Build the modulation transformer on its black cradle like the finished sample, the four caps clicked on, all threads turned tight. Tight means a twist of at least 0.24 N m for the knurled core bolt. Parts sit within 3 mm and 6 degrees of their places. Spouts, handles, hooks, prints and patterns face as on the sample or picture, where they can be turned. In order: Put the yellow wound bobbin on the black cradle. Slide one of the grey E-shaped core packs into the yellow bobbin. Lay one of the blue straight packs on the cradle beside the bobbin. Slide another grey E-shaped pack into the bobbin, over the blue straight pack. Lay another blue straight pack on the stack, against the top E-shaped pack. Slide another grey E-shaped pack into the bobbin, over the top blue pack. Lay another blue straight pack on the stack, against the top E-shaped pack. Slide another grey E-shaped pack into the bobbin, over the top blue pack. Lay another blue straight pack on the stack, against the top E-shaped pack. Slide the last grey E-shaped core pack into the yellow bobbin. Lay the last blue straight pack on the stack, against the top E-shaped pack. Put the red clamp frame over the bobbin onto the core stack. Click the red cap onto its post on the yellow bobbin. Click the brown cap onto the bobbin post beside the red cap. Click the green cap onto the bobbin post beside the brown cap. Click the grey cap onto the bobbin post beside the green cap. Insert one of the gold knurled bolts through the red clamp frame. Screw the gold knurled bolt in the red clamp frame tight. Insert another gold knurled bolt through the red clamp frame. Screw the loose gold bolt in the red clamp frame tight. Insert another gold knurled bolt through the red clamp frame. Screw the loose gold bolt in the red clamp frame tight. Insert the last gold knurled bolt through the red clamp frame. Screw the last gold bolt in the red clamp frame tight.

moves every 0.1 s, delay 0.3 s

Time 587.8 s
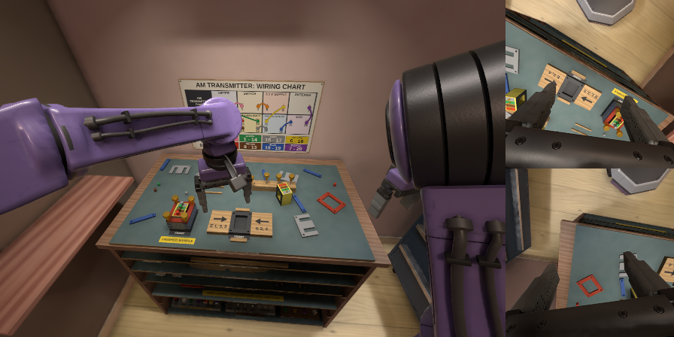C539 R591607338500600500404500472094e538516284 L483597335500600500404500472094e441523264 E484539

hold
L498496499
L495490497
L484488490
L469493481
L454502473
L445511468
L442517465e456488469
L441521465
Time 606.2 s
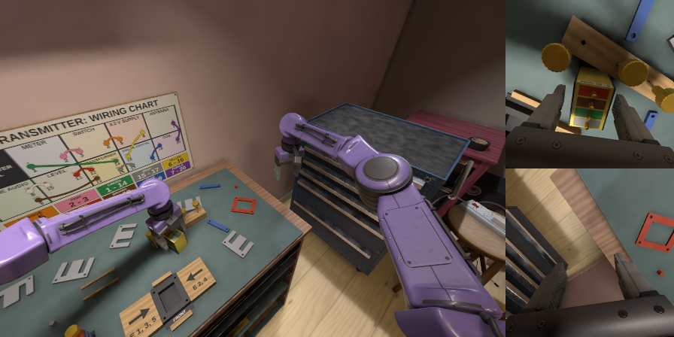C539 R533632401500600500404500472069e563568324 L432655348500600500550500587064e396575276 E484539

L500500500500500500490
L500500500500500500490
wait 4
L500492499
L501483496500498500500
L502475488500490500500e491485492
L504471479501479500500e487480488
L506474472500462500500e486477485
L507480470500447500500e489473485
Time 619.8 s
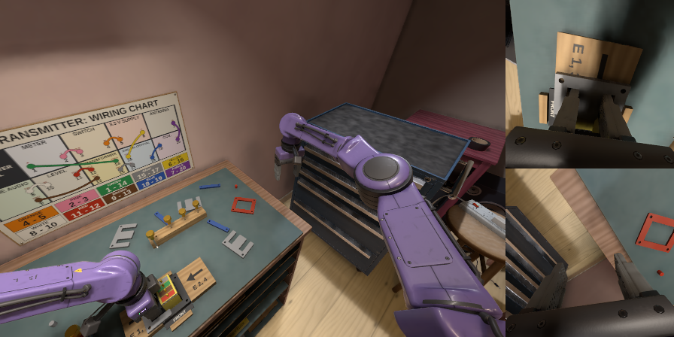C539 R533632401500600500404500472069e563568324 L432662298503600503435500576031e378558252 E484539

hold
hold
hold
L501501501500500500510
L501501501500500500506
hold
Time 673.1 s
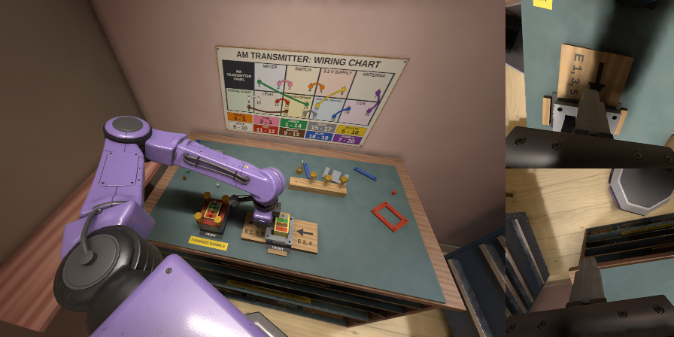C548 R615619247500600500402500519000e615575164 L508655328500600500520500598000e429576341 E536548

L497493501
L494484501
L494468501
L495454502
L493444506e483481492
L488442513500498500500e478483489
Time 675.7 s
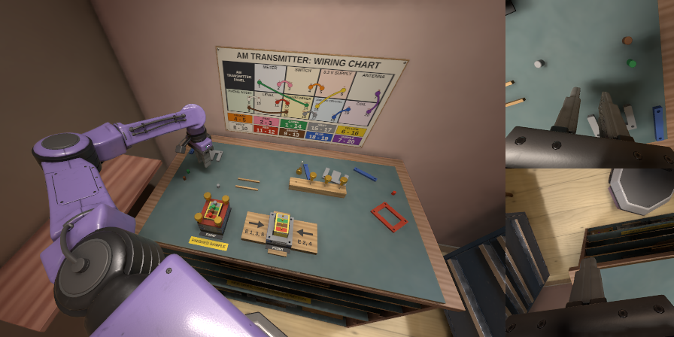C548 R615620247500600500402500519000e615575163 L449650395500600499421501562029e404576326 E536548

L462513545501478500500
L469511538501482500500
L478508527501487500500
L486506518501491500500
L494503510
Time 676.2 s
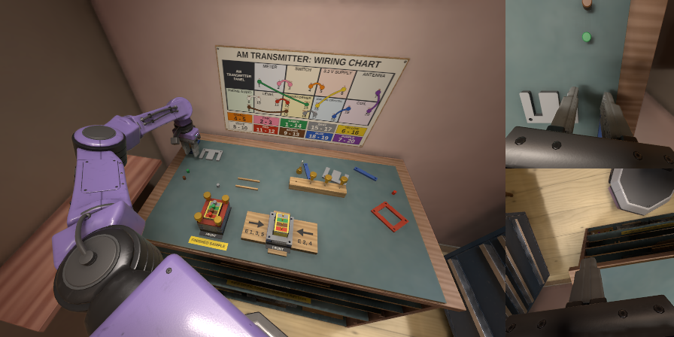C548 R615619247500600501402500519000e615575163 L433655413500600499406500535034e415577334 E536548

L498501505
hold
hold
hold
L500505500
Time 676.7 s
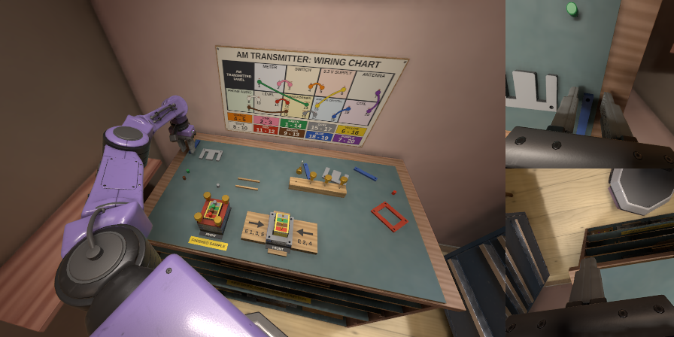C548 R615619247500600500402500519000e615575163 L426658420500600500402500522034e425581339 E536548

L500509500
L500514500
L501515501
L501514501
L501510501
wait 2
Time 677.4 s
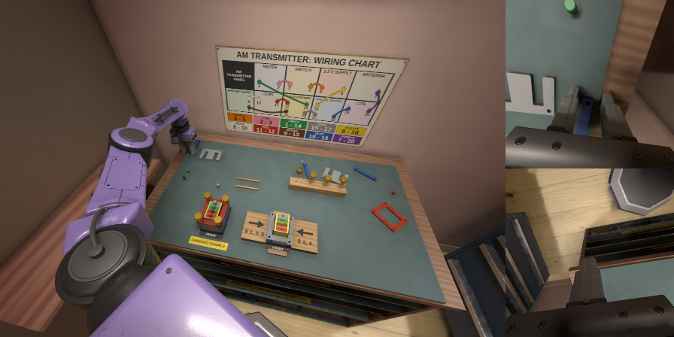C548 R615619247500600500402500519000e615575164 L426661420500600500402500522034e427583340 E536548

hold
L500500500500500500466
hold
hold
hold
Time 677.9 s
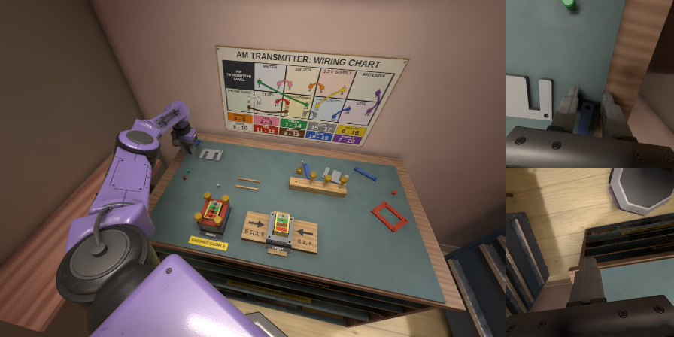C548 R615619247500600500402500519000e615575164 L427664421500600500403500522034e429585340 E536548

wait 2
L501492498
L504484495
L514477484
L526476471
L538479457
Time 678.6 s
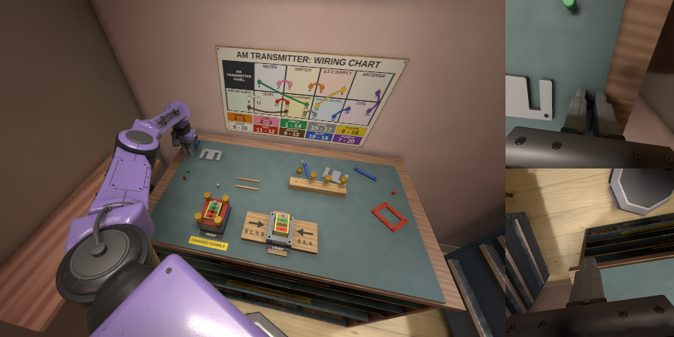C548 R615619247500600500402500519000e615575163 L427663420500600500402500522015e429585340 E536548

L545483449500500500500
L549486445
L550488444
L551488443
L551488443
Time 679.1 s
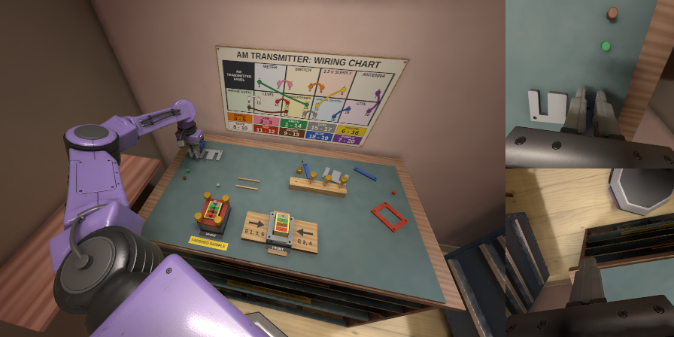C548 R615619247500600500402500519000e615575164 L438655408500600501402500522015e413576333 E536548

L550488443499499500500
L550489444
L550489444
Re500500500 L550489444e501501501
L550488444
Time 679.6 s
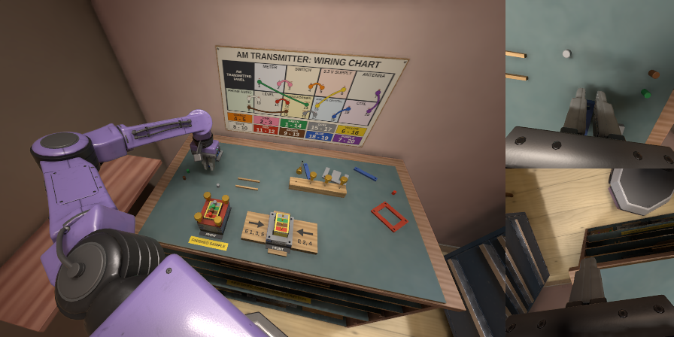C548 R615619247500600500402500519000e615575164 L458650385500600501402499522015e403575326 E536548

L550488444
L550488444500499499500
L550489444
L550489444
L550489444
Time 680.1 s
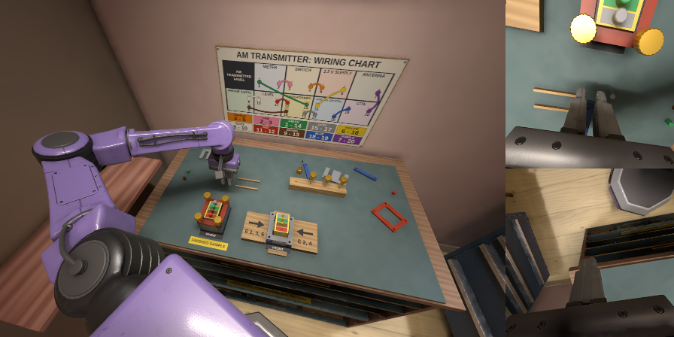C548 R615619247500600500402500519000e615575164 L478646363499600500402499521015e404575326 E536548

L550489444e538487523
L550489444e546486524
L550489444e551484523
L550488444e557481521
L550488444e562481518
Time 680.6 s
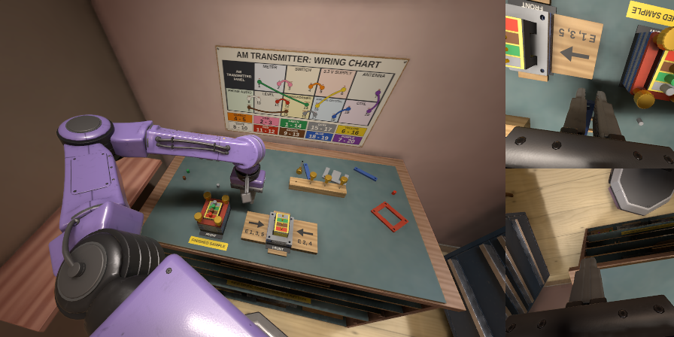C548 R615619247500600500402500519000e615574164 L498641341500600501402500520015e414570334 E536548

L550489444500499500500e567481514
L549495446e569485510
L546504449
L534522463
L520539478499500499500e536517503
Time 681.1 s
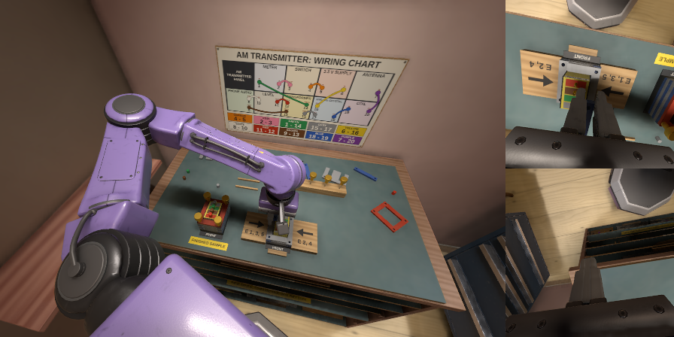C548 R615620247500600500402500519000e615575164 L518637319499600501402499520015e437563342 E536548

L508544491e517524504
L502538498e509523503
L500524501
L500514501
hold
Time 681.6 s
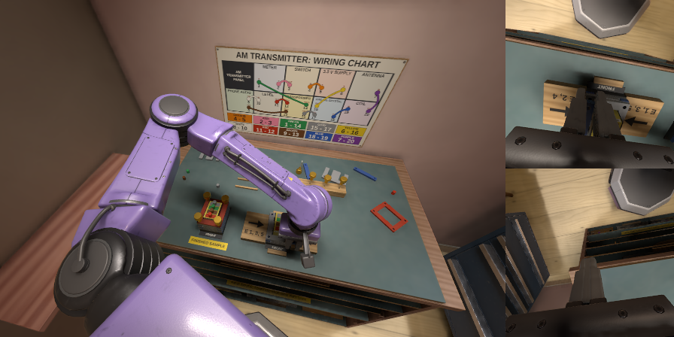C548 R615620247500600500402500519000e615575164 L528646307499600500402499519015e457565344 E536548

hold
hold
L500500500
hold
hold
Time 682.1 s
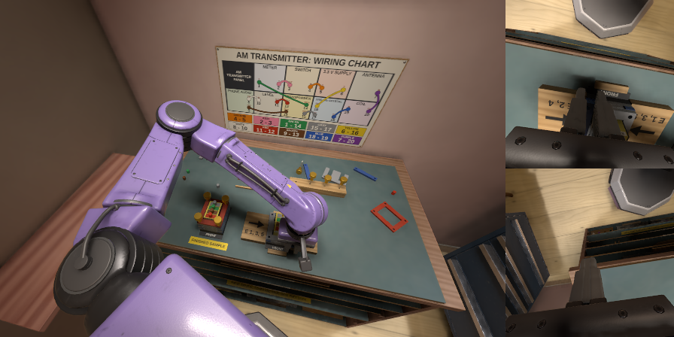C548 R615620247500600500402500519000e615575164 L528653307500600500402500519015e458569344 E536548

L498503500
L496507500
L495508501
L496507501
L498504501
L499502500
